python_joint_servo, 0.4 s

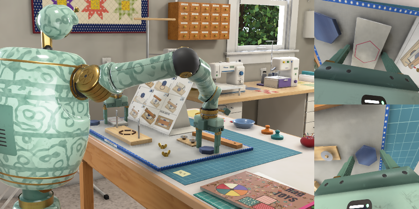R joints -25 111 8 101 124 -71 46, 420 -493 34, 0 1 -100, -22 -98 -1, 76. L joints 102 17 -106 76 -111 91 -88, 559 82 31, 0 0 -100, 87 -49 0, 94. Torso joints 289. Base. Camera -866 -1137 484, 81 55 -20, 57 -82 1
right.servo_j([-0.430, 1.943, 0.136, 1.754, 2.171, -1.234, 0.807])
right.gripper.move(0.076)
left.servo_j([1.781, 0.292, -1.844, 1.325, -1.937, 1.587, -1.537])
left.gripper.move(0.094)
torso.move(0.289)
base.move(0.000, 0.000, 0.000)

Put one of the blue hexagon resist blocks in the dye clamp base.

right.servo_j([-0.193, 1.921, 0.030, 1.809, 2.211, -1.345, 0.849])
left.servo_j([1.873, 0.323, -1.828, 1.406, -1.926, 1.638, -1.516])
torso.move(0.259)
